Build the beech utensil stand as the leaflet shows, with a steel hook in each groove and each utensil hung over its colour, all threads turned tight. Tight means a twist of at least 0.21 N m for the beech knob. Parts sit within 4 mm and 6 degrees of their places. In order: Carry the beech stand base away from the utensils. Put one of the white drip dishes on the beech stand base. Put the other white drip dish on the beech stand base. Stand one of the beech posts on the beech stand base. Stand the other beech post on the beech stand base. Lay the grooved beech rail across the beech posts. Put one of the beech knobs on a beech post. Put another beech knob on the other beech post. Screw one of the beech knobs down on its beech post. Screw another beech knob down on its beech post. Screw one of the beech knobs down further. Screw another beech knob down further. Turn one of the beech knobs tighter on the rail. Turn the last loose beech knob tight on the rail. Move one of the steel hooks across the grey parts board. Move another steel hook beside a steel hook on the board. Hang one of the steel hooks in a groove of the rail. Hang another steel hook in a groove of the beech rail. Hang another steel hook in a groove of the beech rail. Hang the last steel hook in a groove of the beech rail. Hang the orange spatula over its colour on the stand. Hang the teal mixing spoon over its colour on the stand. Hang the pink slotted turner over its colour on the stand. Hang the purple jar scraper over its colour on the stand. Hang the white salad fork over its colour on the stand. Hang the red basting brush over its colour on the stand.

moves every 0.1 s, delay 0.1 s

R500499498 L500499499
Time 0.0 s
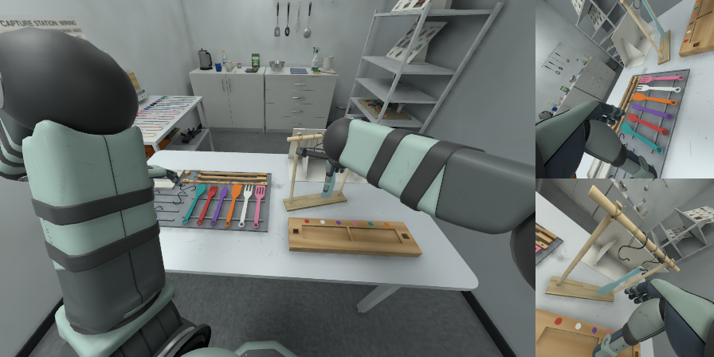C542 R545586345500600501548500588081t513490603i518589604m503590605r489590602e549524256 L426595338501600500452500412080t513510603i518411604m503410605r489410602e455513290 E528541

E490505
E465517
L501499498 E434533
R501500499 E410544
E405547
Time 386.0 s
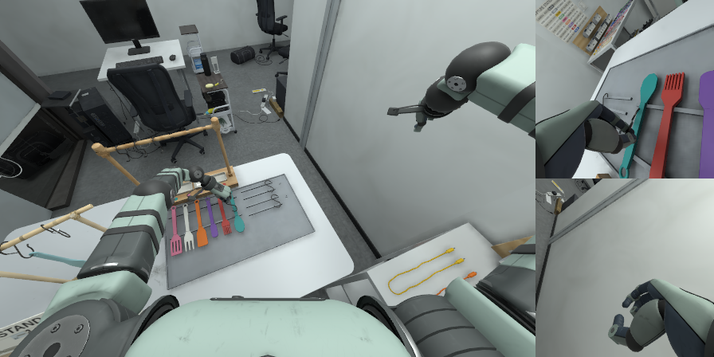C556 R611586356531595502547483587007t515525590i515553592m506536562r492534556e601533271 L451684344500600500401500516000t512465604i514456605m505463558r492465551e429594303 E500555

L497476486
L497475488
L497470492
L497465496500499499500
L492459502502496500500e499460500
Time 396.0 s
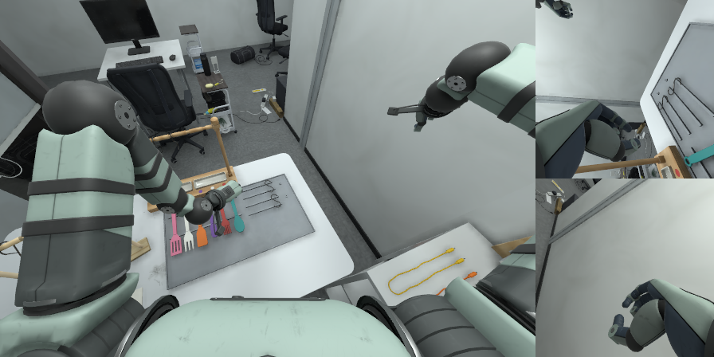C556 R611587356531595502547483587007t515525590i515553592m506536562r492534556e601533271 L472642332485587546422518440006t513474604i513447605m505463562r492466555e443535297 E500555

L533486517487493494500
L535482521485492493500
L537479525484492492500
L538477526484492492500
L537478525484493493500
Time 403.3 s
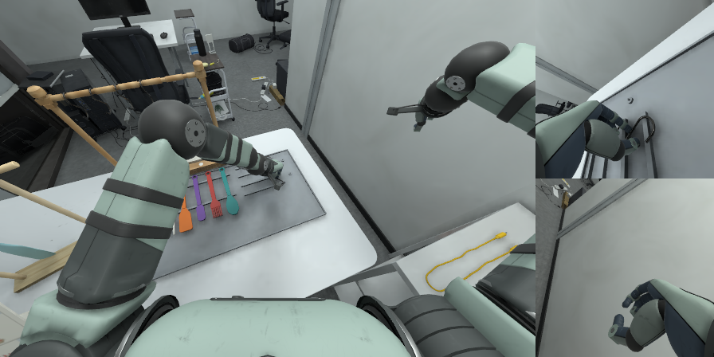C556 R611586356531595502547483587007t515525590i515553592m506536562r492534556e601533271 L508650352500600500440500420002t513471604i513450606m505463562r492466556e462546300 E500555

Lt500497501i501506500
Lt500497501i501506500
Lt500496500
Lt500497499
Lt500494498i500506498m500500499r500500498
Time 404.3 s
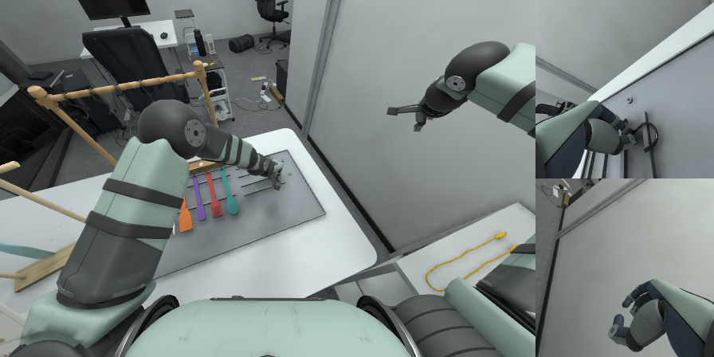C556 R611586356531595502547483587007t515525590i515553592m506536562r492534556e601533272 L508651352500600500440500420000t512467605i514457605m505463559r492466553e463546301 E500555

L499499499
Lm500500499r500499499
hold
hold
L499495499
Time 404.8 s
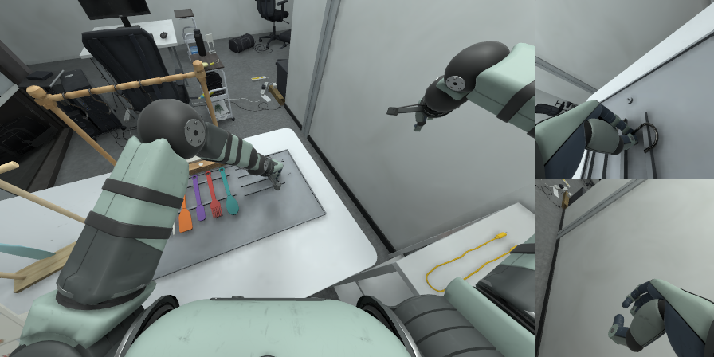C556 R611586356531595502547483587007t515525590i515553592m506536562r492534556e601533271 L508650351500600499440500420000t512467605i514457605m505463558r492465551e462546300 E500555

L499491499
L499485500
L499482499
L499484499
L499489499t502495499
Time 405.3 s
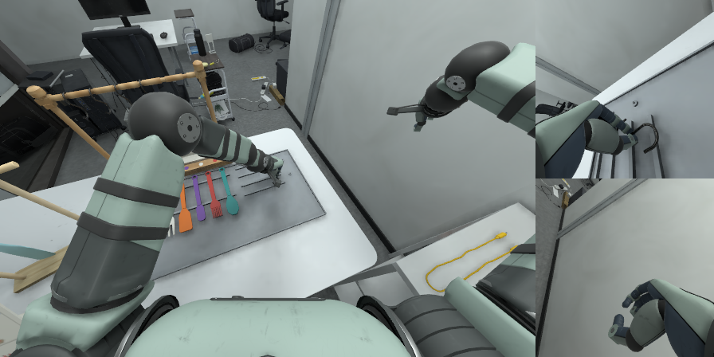C556 R611586356531595502547483587007t515525590i515553592m506536562r492534556e601533271 L508644351500600500440500420000t512467605i514457605m505463558r492465551e462541298 E500555

L499494499
hold
hold
L493499498500505500500
L486499497500509500500
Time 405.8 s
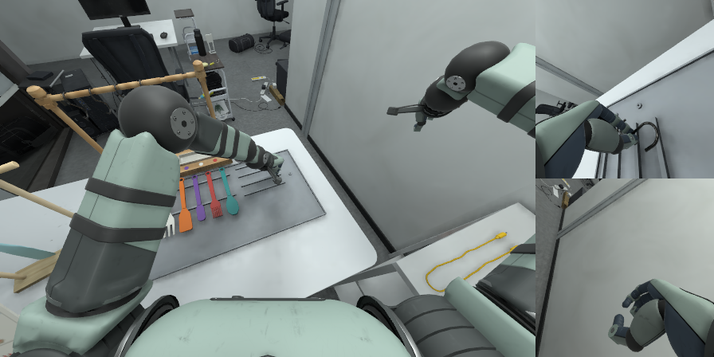C556 R611586356531595502547483587007t515525590i515553592m506536562r492534556e601533271 L507642351500600500439500421000t513468605i514457605m505463558r492465551e461539298 E500555

L477499497500514500500
L471500497500517500500
L468500496500519500500t501494498i500504499
L469499496500519500500
L469499496500519500500
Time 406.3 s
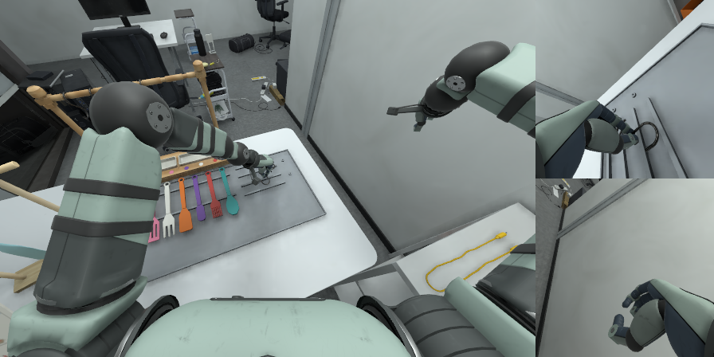C556 R611586356531595502547483587007t515525590i515553592m506536562r492534556e601533271 L494642350500600500419500441000t513467605i514456606m505463558r492465551e448539300 E500555

L469499496500519500500
L469499496500519500500
L470499497500518500500
L470499497500518500500
L469499496500519500500
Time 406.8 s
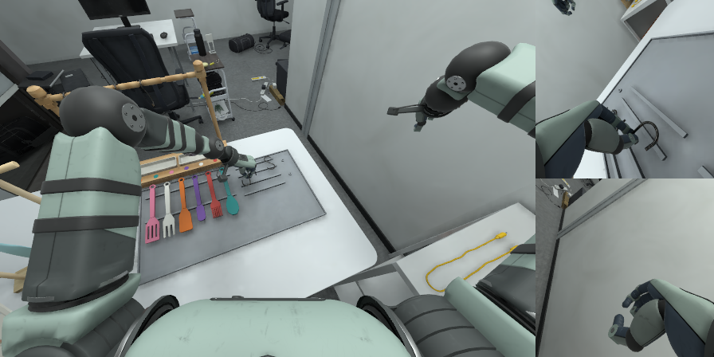C556 R611586356531595502547483587007t515525590i515553592m506536562r492534556e601533271 L479642349500600500404500472000t513467605i514456606m505463558r492465551e438543301 E500555

L469499496500519500500
L469499496499519500500
L469499496499518500500
L469499496500518500500
L470500496500518500500
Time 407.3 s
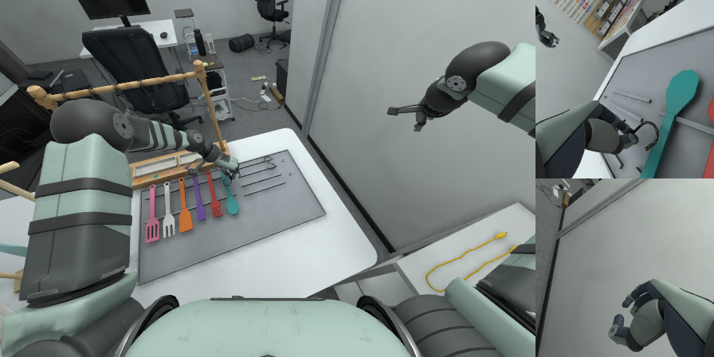C556 R611586356531595502547483587007t515525590i515553592m506536562r492534556e601533271 L462642347500600500400500507000t513467605i514456606m505463558r492465551e429548302 E500555

L471500496500518500500
L476499497500515500500
L483499497500510500500
L491499498500506500500
hold
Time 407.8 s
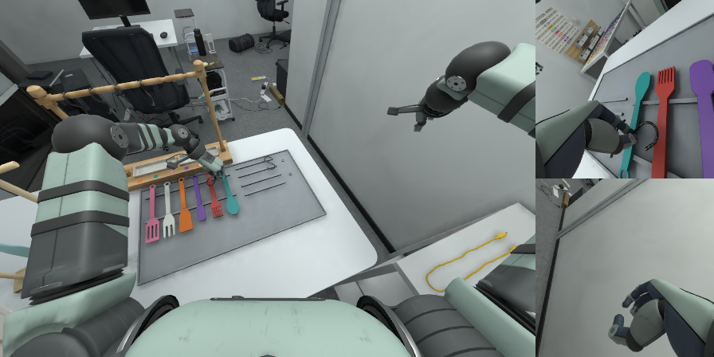C556 R611586356531595502547483587007t515525590i515553592m506536562r492534556e601533271 L450642346500600500405500532000t513467605i514456606m505463558r492465551e424554302 E500555

hold
hold
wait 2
L501499498
hold
L501499499
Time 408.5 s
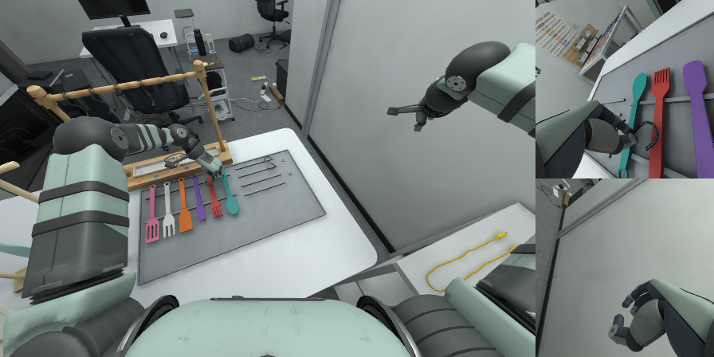C556 R611586356531595502547483587007t515525590i515553592m506536562r492534556e601533271 L450642346500600500406500533000t513467605i514456606m505463558r492465551e425554302 E500555

hold
hold
L500505499500501500500
L501512499500502500500
L501517499500503500500
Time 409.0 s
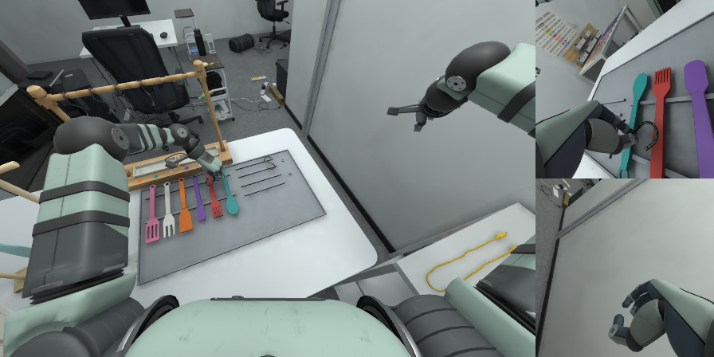C556 R611586356531595502547483587007t515525590i515553592m506536562r492534556e601533271 L450643347500600500406500534000t513467605i514456606m505463558r492465551e425557303 E500555

L501519500500503500500t500495498
L500515499
L500510499
R500499498
Li501505498
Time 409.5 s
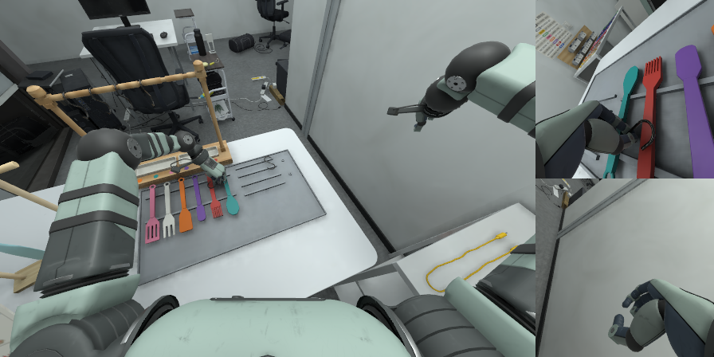C556 R611586356531595502547483587007t515525590i515553592m506536562r492534556e601533271 L451650347500600500407500537000t513466604i514458605m505463558r492465551e425563304 E500555

L499501499
hold
L499500499
L499496499
L499489498
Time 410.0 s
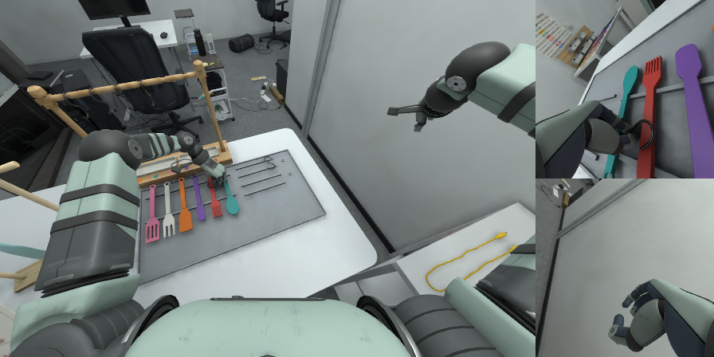C556 R611586356531595502547483587007t515525590i515553592m506536562r492534556e601533271 L451650347500600500407500537000t513466604i514458605m505463558r492465551e425562304 E500555

L499481498t500496499
L499477496
L498475494
L497476491
L496478489
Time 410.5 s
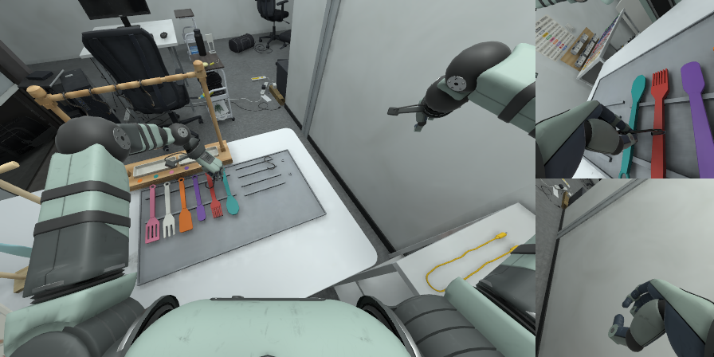C556 R611586356531595502547483587007t515525590i515553592m506536562r492534556e601533271 L450639345500600500407500537000t512466604i514458605m505463558r492465551e425552302 E500555

L496479488499500500500
L496478489
L496476490
L497472493
L498467497501499500500
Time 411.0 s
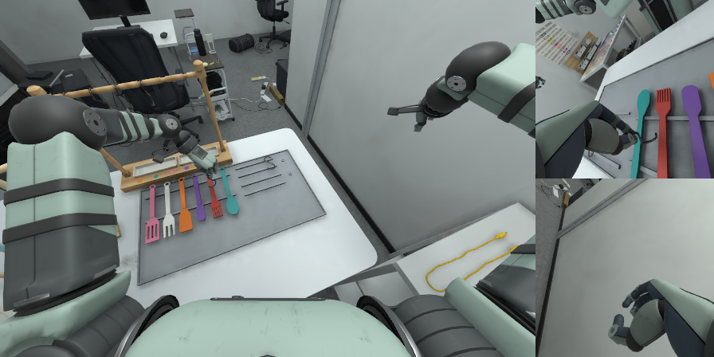C556 R611586356531595502547483587007t515525590i515553592m506536562r492534556e601533271 L448627340500600499407500537000t512466604i514459605m505463558r492465551e424541297 E500555

L499461504503496500500
L498456510505493500500
L497453515506489500500
L497452518507487500500
L497452519508487500500
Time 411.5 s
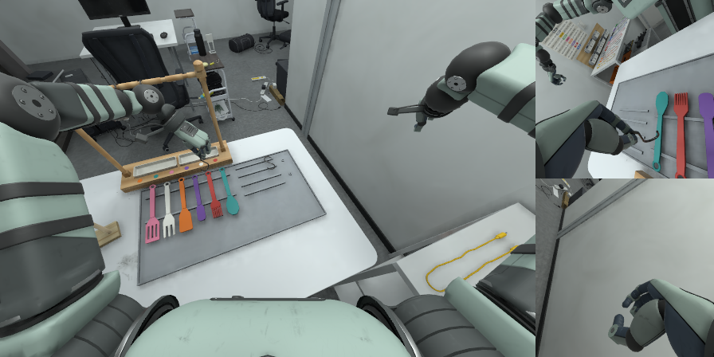C556 R611586356531595502547483587007t515525590i515553592m506536562r492534556e601533271 L447604347499600508403497523000t512466604i514458605m505463558r492465551e422529289 E500555

L497451519509487500500
L497452519509486500500
L497452519509486500500
L497452519509487500500
L497452519509487500500
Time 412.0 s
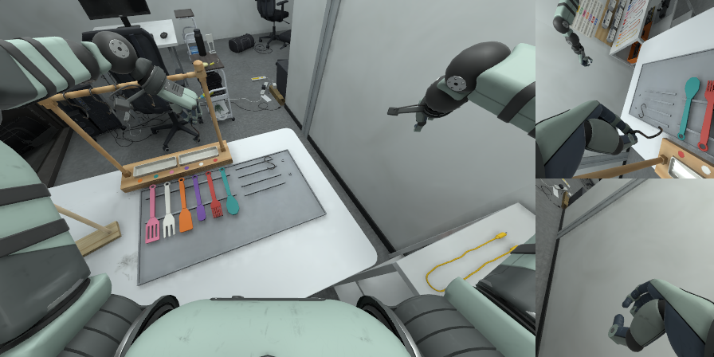C556 R611586356531595502547483587007t515525590i515553592m506536562r492534556e601533271 L446578358495597524400496497000t512466604i514458605m505463558r492465551e421521281 E500555

L497453519508487500500
L497453519508487500500
L498452519509487500500
L497456518509487500500
L497477517507489500500
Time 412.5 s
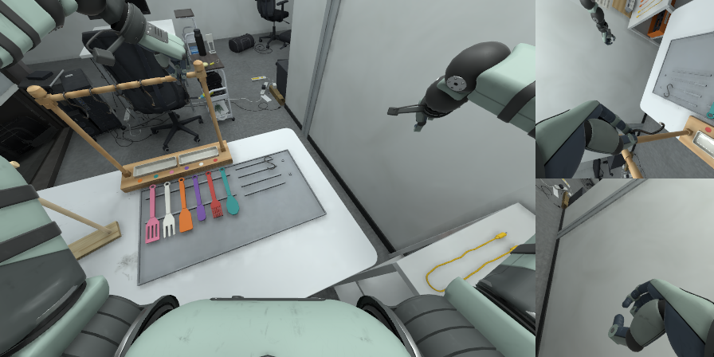C556 R611586356531595502547483587007t515525590i515553592m506536562r492534556e601533271 L444553370488593536404498473000t512466604i514458605m505463558r492465551e424518278 E500555

L496499516505492500500
L496512512503496500500
L497513505
L498508500
L499502498
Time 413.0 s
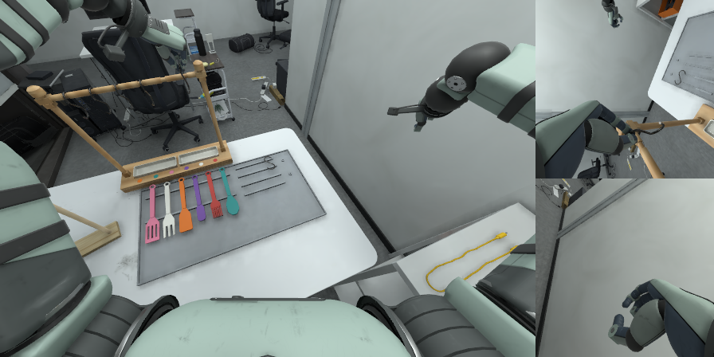C556 R611586356531595502547483587007t515525590i515553592m506536562r492534556e601533271 L443556375485591539406500466000t512466604i514458605m505463558r492465551e426518280 E500555

hold
hold
L500500503501496500500
L499501508501492500500
L499501512500490500500
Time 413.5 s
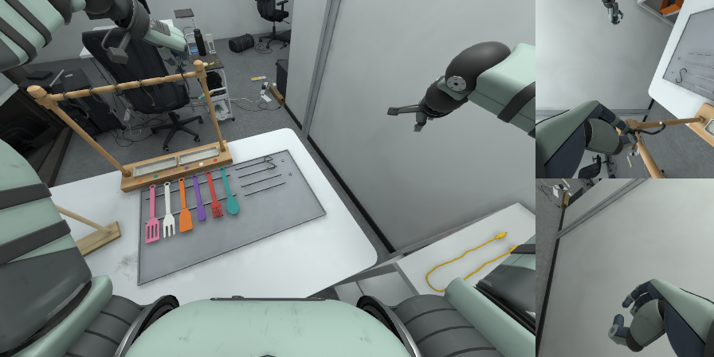C556 R611586356531595502547483587007t515525590i515553592m506536562r492534556e601533271 L443556377483591539408500461000t512466604i514458605m505463558r492465551e427518280 E500555

L498502513500489500500
L497505511501492500500
L497506508501495500500
L497506505
L498505503
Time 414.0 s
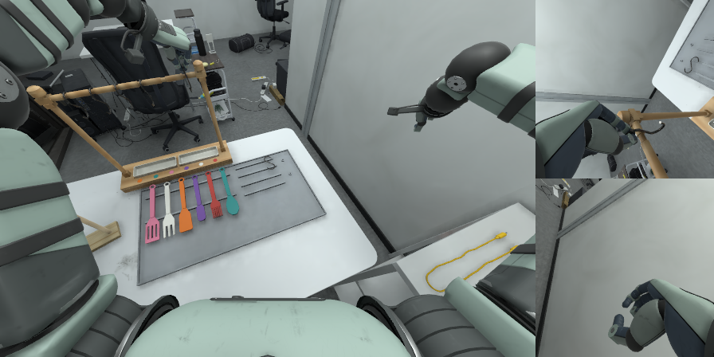C556 R611586356531595502547483587007t515525590i515553592m506536562r492534556e601533271 L441559383479591537414500450000t512466604i514458605m505463558r492465551e430520284 E500555

hold
L499500499
hold
hold
hold
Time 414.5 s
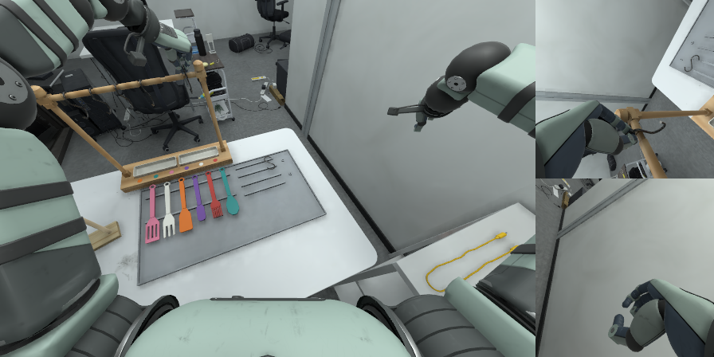C556 R611586356531595502547483587007t515525590i515553592m506536562r492534556e601533271 L441560383479590537414500450000t512466604i514458605m505463558r492465551e430521284 E500555

hold
L499500498
hold
hold
hold
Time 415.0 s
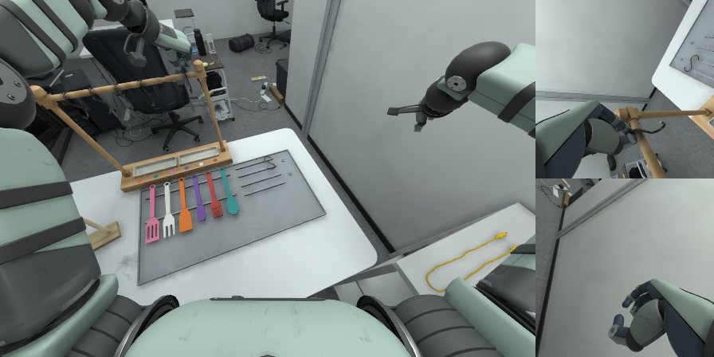C556 R611586356531595502547483587007t515525590i515553592m506536562r492534556e601533271 L441560383479590537414500450000t512466604i514458605m505463558r492465551e430521284 E500555

Lt501501500i500499501
hold
hold
Lt500501500i500499501
Lt500501500
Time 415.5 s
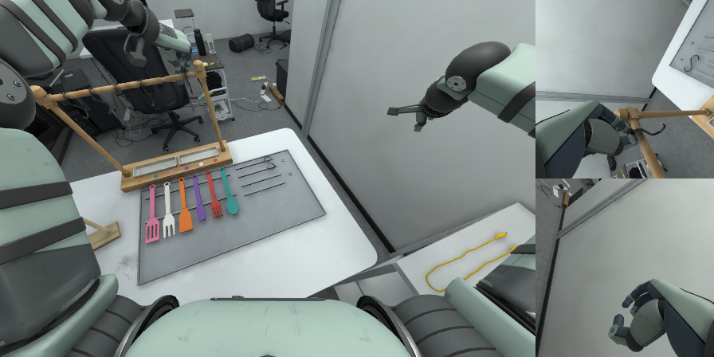C556 R611586356531595502547483587007t515525590i515553592m506536562r492534556e601533271 L441560383479590537414500450000t512468604i514456606m505463558r492465551e430521284 E500555

Lt500501500i500499500
Lt500501500
hold
Lt501501500i500499501
hold
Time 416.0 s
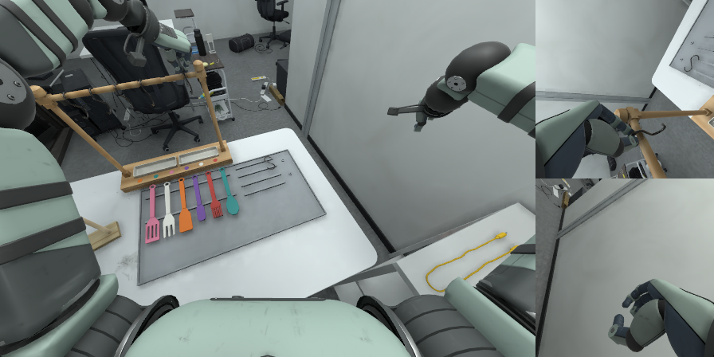C556 R611586356531595502547483587007t515525590i515553592m506536562r492534556e601533271 L441560383479590537414500450000t512470605i515458605m505463558r492465551e430521284 E500555

hold
Lt499502500
Lt499502500i500499500
hold
Li500499500
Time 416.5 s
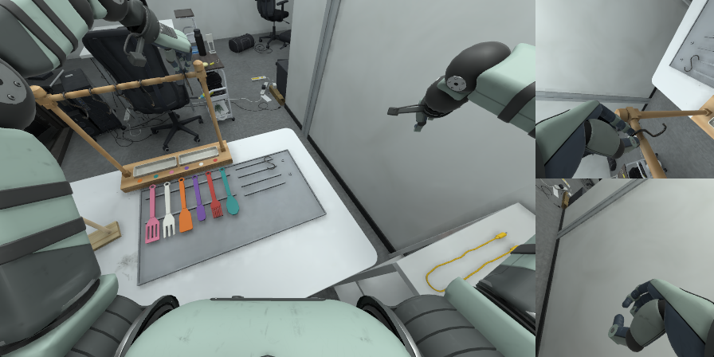C556 R611586356531595502547483587007t515525590i515553592m506536562r492534556e601533271 L441560383479590537414500450000t512472605i515456605m505463558r492465551e430521284 E500555

Lt499502500
Li500499500
Lt500501500
Li500499500
hold
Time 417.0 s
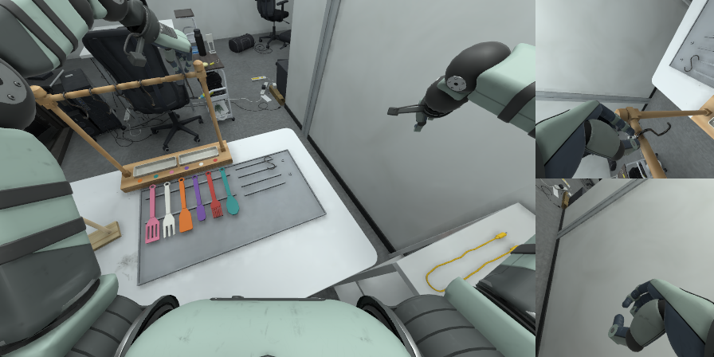C556 R611586356531595502547483587007t515525590i515553592m506536562r492534556e601533271 L441560383479590537414500450002t512474605i515455605m505463558r492465551e430521284 E500555

Li500499500
hold
Li500499500
hold
Li500499500
